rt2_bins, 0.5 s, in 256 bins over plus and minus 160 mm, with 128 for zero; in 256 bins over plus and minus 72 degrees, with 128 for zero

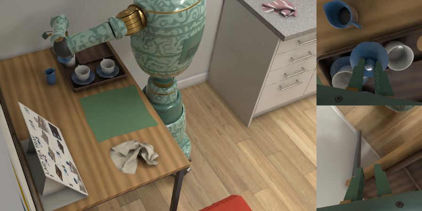R 331 -101 889, 20 17 -97, -65 76 0, 20. L 447 321 903, 1 0 -100, 59 -81 1, 18. Base. Camera -918 1353 2301, 39 -56 -73, -78 -62 6

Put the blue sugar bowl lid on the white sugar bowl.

0 128 128 128 128 128 128 209 148 98 116 128 128 128 255 128 128 128
